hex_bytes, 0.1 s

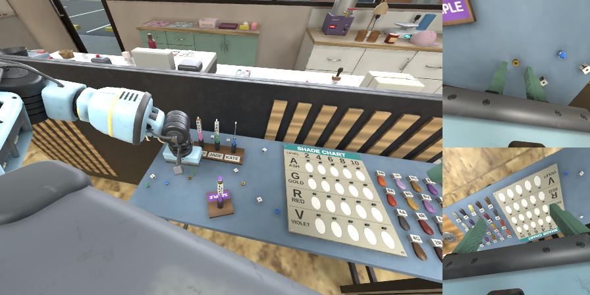R 383 206 115, 1 100 0, -92 0 38, 110. L -119 493 334, 0 100 0, -99 0 16, 31. Base. Head 22 47. Camera 1386, 0 73 68, 100 0 0

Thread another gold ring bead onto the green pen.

80080080080080080000080280186E800800800B8A800800800800800
